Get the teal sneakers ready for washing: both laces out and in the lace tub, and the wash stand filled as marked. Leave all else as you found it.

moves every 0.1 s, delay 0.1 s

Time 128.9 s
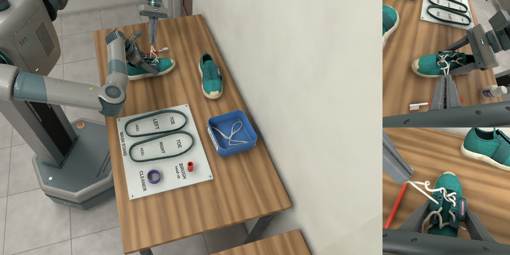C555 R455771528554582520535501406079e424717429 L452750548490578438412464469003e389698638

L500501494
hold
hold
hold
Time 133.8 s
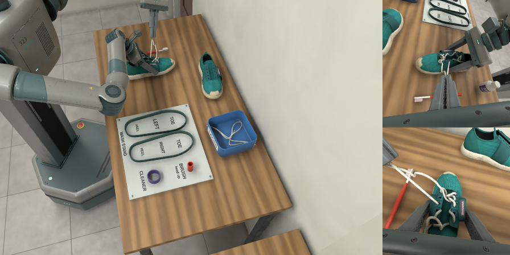C555 R455771528554582520534500406079e424716430 L453744554490578438412464469003e387693640

L501491508
L501491508
hold
hold
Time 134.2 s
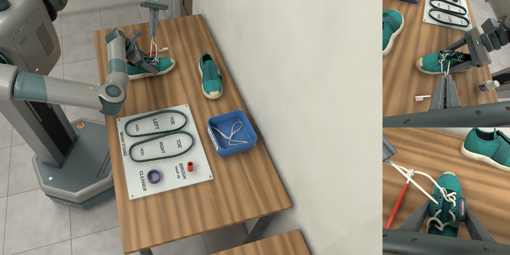C555 R455770528554582520535500406079e424716430 L454743554490578438412464469003e387694640

hold
hold
hold
hold
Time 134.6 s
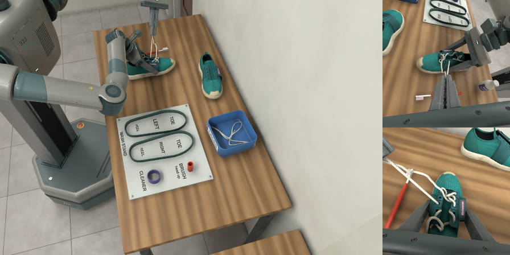C555 R455771528554582520534500406079e424716430 L454742555490578438412464469003e387694640

L500493504
L501492505
L501491505
L501491506
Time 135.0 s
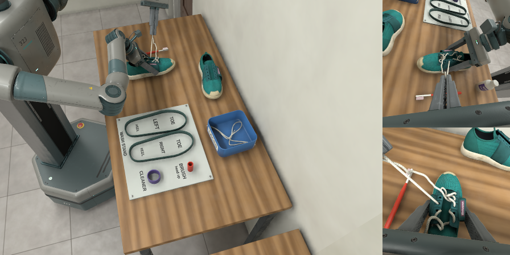C555 R455771528554582520534500406079e424717430 L454742555490578438412464469003e387694640

L501491506
L501491506
L501491506
L502490507
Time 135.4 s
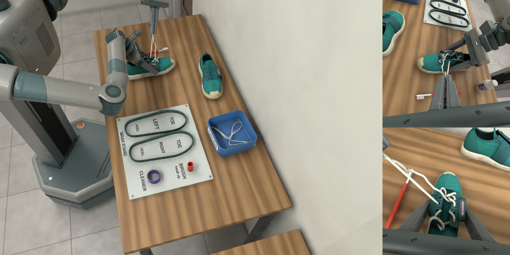C555 R455771528554582520534500406079e424716430 L454741556490578438412464469003e387693640

L502490507
L502490507
L502490507
L502490507
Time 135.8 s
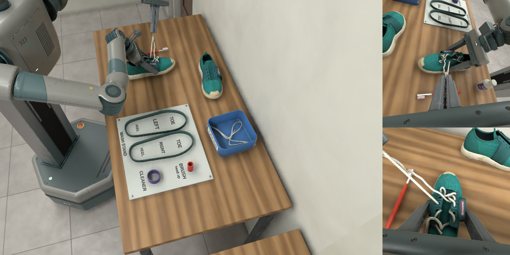C555 R455770528554582520534500406079e424716430 L455739556490578438412464469003e387693640

L502490507
L502490507
L501490507
L499494503
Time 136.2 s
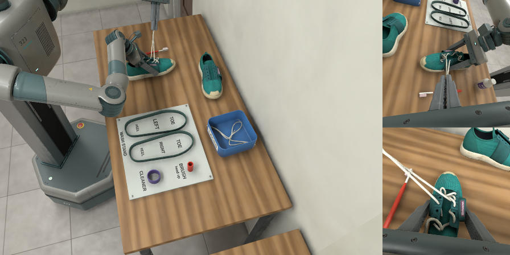C555 R455771527554581521534501406079e424717429 L456737558491578438412464468003e387692640

hold
L499496502
hold
hold
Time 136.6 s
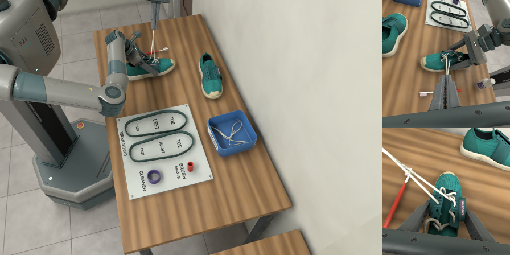C555 R455771527554582520534500406079e424717429 L456736559491578438412464469003e387692640

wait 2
L499496501
L499495502
L500494502
L500493503
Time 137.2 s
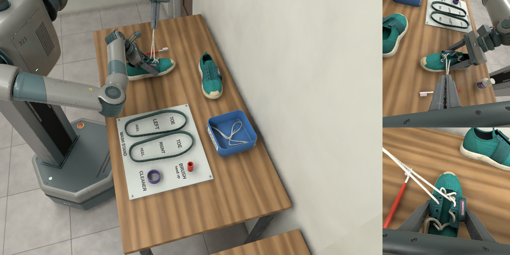C555 R455771527554582520534501406079e424717429 L456736559491578438412464468003e387692640

L500493503
L500492503
L501492503
L501492503
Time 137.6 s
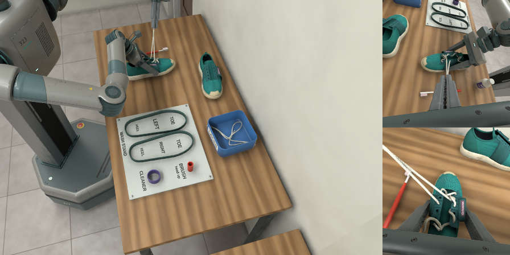C555 R455771527554582520534500406079e424717429 L456735559491578438412464469003e388691640

L501492503
L500492504
L500492504
L500492504
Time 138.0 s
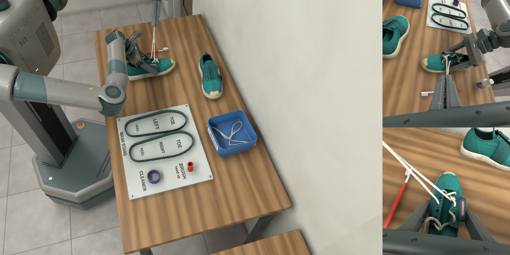C555 R455771527554582520535500406079e424717429 L457733560491578438412464468003e388689640

L500492503
L500492503
hold
hold
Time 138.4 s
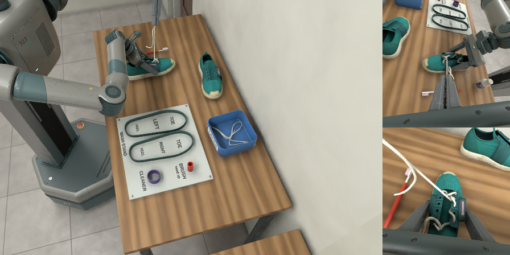C555 R455771527554582520535500406079e424717429 L458731560491578438412464469003e388688640

hold
hold
hold
hold
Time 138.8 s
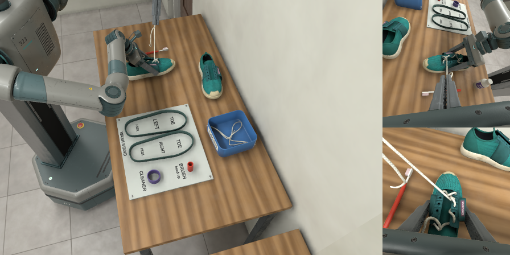C555 R455771527554582520535500406079e424717429 L458731560491578438412464468003e388688640

hold
hold
hold
hold
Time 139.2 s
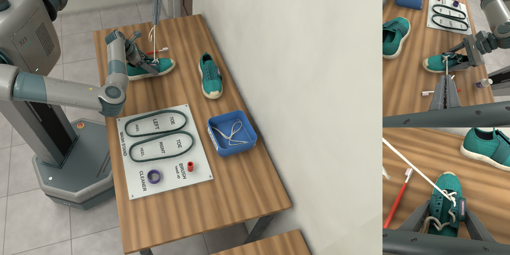C555 R455771527554582520535500406079e424717429 L458731560491578438412464468003e389688640

hold
hold
hold
hold
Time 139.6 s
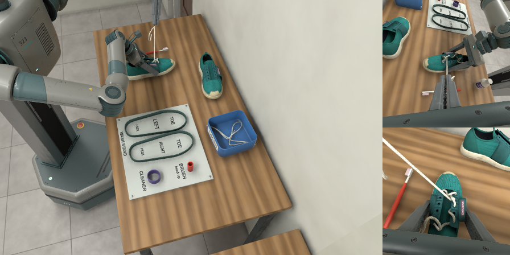C555 R455771527554582521535501406079e424717429 L458731560491578438412464468003e389687640

hold
hold
hold
hold
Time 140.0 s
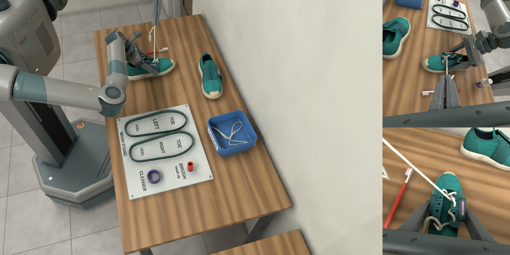C555 R455771527554581521535501406079e424717429 L458731561491578438412464468003e389687640

hold
hold
hold
hold
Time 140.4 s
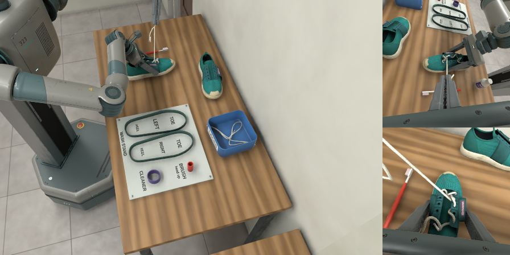C555 R455771527554581521535501406079e424717428 L458731561491578438412464468003e389687640

hold
hold
hold
L498498501
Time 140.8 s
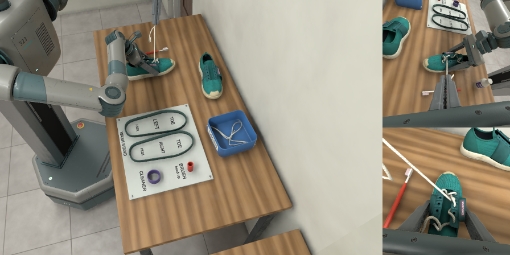C555 R455771527554581521535501406079e424717428 L458731561491578438412464468003e389687640

hold
hold
hold
hold
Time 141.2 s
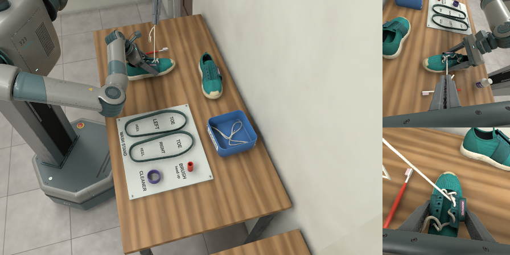C555 R455771527554581521535501406079e424717428 L458731561491578438412464468003e389688640

L492511501503501500500
L486524502505502499500
L480536503507502498500
L477541503507502498500
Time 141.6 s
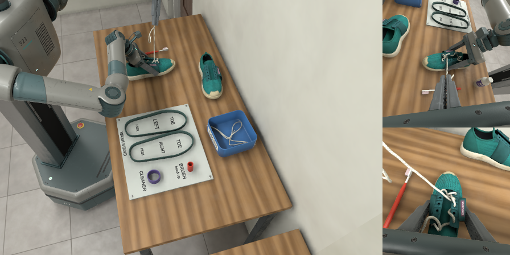C555 R455771527554581521534501406079e424717428 L456733561490580440412465468003e388690640

L477543504508502498500
L479544504507502498500
L483544505506502498500
L487542505504501499500
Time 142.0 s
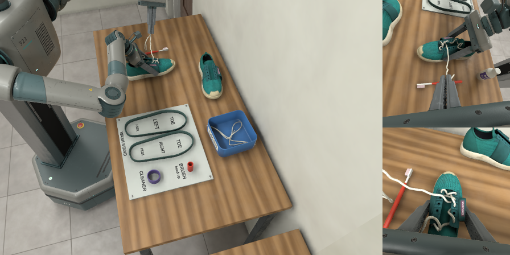C555 R455771527554581521534501406079e424717428 L450747562491584447410470468003e382703639

L491540506e489515498
L494536506502500500517
L496525504
hold
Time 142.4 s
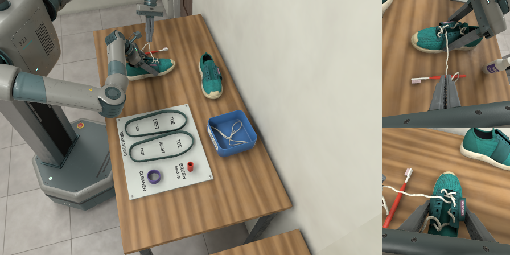C555 R455771527554581521534501406079e424717428 L446761564491586450410472468012e378709639

hold
L499497500
L500486502
L500473505
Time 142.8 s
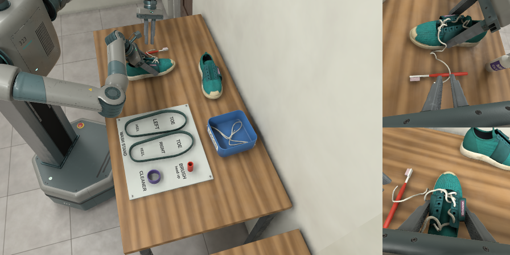C555 R455771527554581521534501406079e424717428 L446765565491586450410472467020e377710639

L501462506
L502458504499500500494
L506461491497500500500
L510468477495499500500
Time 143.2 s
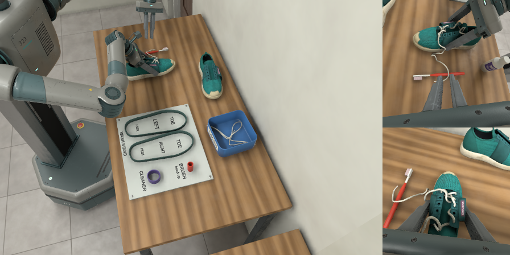C555 R455771527554581521534501406079e424717428 L447755567491586450410472467014e378707639

L512479466494499501500
L512488462494499501500
L511494463494498500500
L510497467495498500500
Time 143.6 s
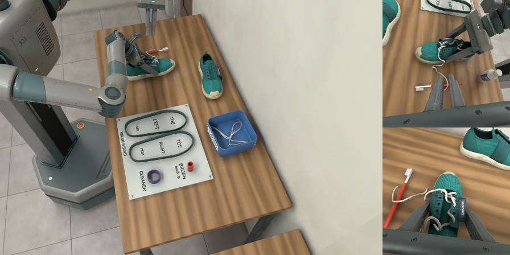C555 R455771527554581521534501406079e424717428 L450747558491583446410470468014e385698640

L509498470495498500500
L508498472495498500500
L508499472495498500500
L510500467496499500500
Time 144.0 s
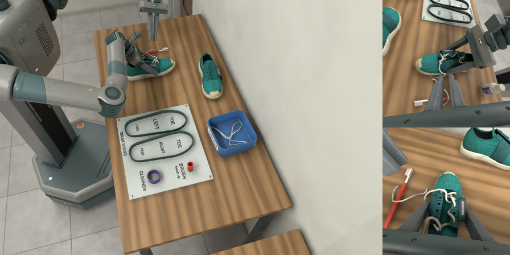C555 R455771527554581521534501406079e424717428 L454746548492580441411468468014e391695638

L512503462496499500500
L513506460496499500500
L511510465
L507508476
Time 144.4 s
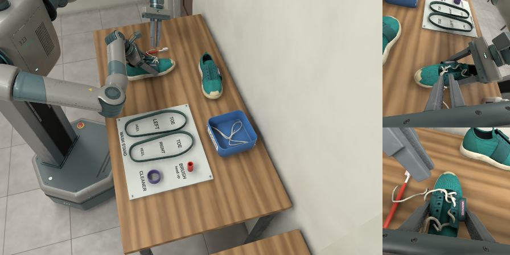C555 R455771527554581521534501406079e424717428 L458747537492578437411466469014e398709632

hold
hold
hold
hold
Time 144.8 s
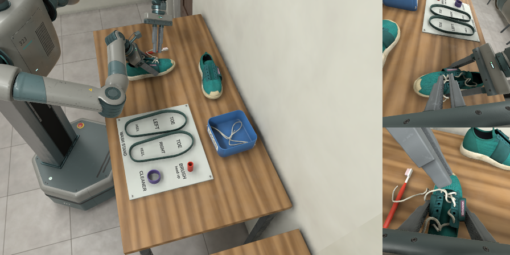C555 R455771527554581521534501406079e424717428 L460749531493577436412465469014e401715628

L501506495
L502512490
L503516486
L504516486
